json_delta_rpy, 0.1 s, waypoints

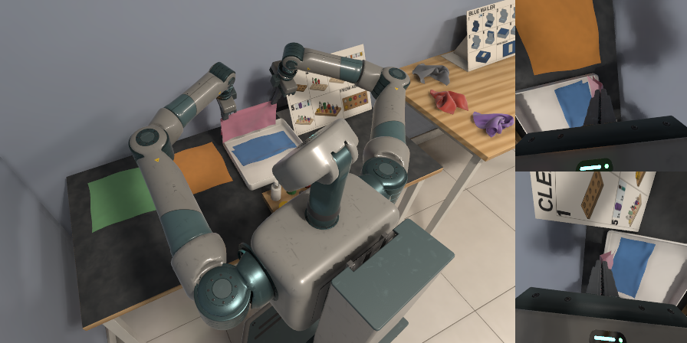R 684 -379 995, 40 1 -92, -90 18 -39, 3. L 725 -170 996, 36 -16 -92, 90 -18 39, 2. Base. Camera -184 315 1810, 55 -38 -75, -60 -80 -4

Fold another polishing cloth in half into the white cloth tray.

{"right": {"position": {"x": 7.9, "y": -23.8, "z": 0.5}, "rotation": {"roll": -0.2, "pitch": -1.0, "yaw": -0.2}, "grip": 0.03}, "left": {"position": {"x": 8.1, "y": -24.4, "z": 0.1}, "rotation": {"roll": -0.4, "pitch": -1.2, "yaw": 0.0}}, "base": {"forward": 0.1, "left": 0.3, "turn_left": 0.0}}
